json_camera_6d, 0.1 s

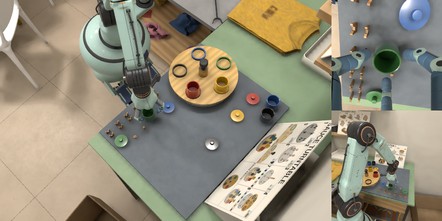R -70 0 1237, 7 44 90, 47 78 -42, 58, tips 0 -37 147, 32 18 147, -32 18 146. Base. Camera 1171, -7 -44 -89
{"arm": {"position": [-0.070, 0.000, 1.237], "rotation": [0.882, -0.446, 0.152, 0.466, 0.780, -0.417], "gripper": 0.058, "thumb": [0.000, -0.037, 0.147], "index": [0.032, 0.018, 0.147], "middle": [-0.032, 0.018, 0.146]}, "base": [0.000, 0.000, 0.000]}

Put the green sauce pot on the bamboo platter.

{"arm": {"position": [-0.070, 0.006, 1.249], "rotation": [0.883, -0.445, 0.152, 0.465, 0.780, -0.419], "gripper": 0.058, "thumb": [0.000, -0.037, 0.146], "index": [0.032, 0.018, 0.147], "middle": [-0.032, 0.018, 0.146]}, "base": [0.000, 0.000, 0.000]}
